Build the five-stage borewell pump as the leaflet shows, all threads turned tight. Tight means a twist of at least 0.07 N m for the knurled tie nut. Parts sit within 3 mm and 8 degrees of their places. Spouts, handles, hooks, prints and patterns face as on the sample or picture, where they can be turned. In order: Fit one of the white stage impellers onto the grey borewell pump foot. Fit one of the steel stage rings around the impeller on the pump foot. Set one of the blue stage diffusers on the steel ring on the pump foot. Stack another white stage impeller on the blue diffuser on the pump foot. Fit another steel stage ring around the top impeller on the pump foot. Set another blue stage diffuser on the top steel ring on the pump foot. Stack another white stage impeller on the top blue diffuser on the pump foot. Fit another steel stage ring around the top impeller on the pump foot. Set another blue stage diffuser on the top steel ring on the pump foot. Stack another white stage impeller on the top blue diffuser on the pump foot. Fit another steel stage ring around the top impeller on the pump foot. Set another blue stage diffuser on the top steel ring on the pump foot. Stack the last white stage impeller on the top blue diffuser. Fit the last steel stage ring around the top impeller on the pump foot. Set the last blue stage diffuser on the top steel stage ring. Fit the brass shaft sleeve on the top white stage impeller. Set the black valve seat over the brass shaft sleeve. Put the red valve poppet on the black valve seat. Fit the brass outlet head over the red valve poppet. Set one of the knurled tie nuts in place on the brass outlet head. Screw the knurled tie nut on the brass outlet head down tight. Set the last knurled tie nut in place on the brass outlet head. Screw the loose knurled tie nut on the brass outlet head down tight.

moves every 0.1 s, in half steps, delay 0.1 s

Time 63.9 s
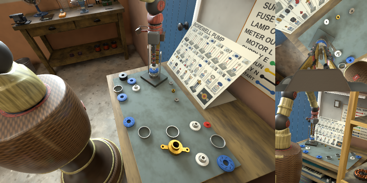C546 R514607408499600500472500404015e445467372

R500508498
hold
hold
R500500498500500500513
hold
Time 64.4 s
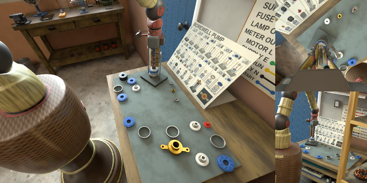C546 R514611408500600500472500404015e446468372

hold
hold
Re509498505
hold
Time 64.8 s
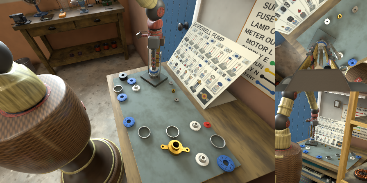C546 R514611408500600500472500404027e446469373

hold
hold
R498496498
hold
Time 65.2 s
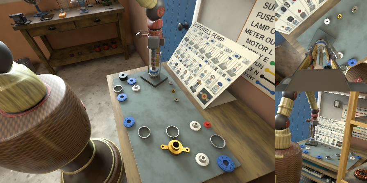C546 R514611408500600500472500404029e446468373

hold
R498482498500500500538
R498464498
R498434498
R498412498
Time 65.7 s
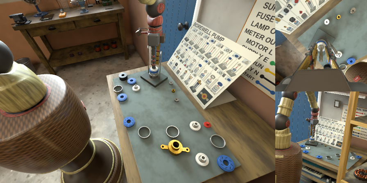C546 R514607408500600500472500404030e445466372

R498392498
R495386497
R487396494
R474414490
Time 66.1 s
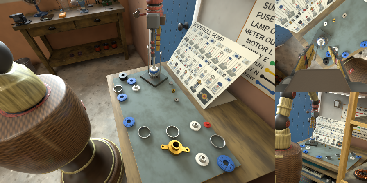C546 R514588408500600500472500404057e436457368

R452448479
R433478471500498500500
R414516464
R408540463
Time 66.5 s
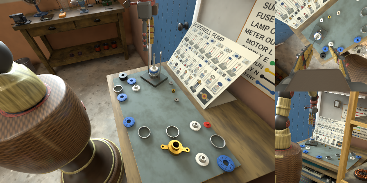C546 R503576404501600500473501404066e426449362

R408558463
R414566464500498502500
R418574464
R420576465
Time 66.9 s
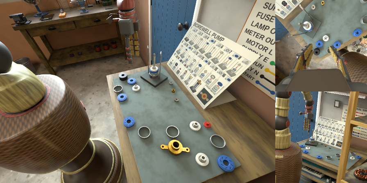C546 R484589396501600500474501404067e417446359

R422578467498498500500
R425582469
R433582471e525524521
R442580476e532528524
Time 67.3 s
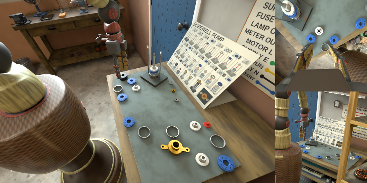C546 R470604390500600499475500403067e417449360

R459570482e536530523
R472560486
R489540494502498500500
R495526497
